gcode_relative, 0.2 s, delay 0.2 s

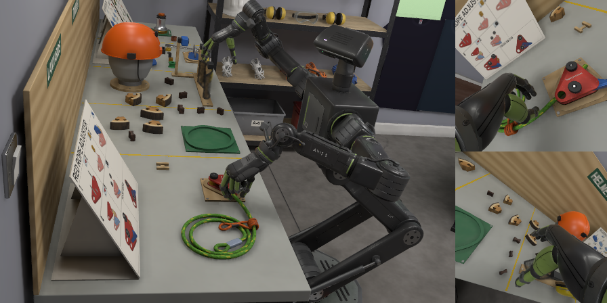R 395 -304 1081, 0 1 -100, 100 -9 0, 96, tips 15 -12 123, 21 106 124, 4 106 125, -13 107 122, -28 104 102. L 439 378 899, 0 -5 -100, -100 -10 0, 23, tips 15 -28 124, 24 -66 125, 6 -66 125, -10 -41 66, -21 -39 60. Base. Camera 782 1623 1659, -21 -87 -44, -98 18 12

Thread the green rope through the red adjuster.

T2 G91 G1 X-0.5 Y0.1 Z0.3 A0.0 B0.0 C0.0 S23.2
